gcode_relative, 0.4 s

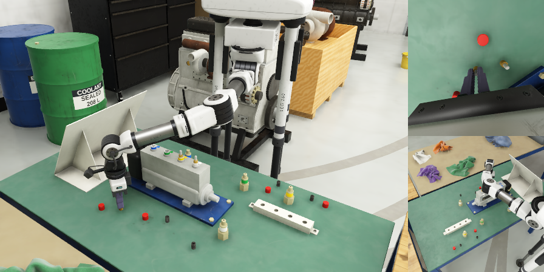R 815 -298 28, 0 0 -100, -77 -63 0, 9. Base. Camera 1612 250 809, -83 -26 -48, -30 95 1

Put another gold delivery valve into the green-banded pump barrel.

G91 G1 X-0.2 Y-0.2 Z5.2 A0.0 B0.0 C0.0 S0.0
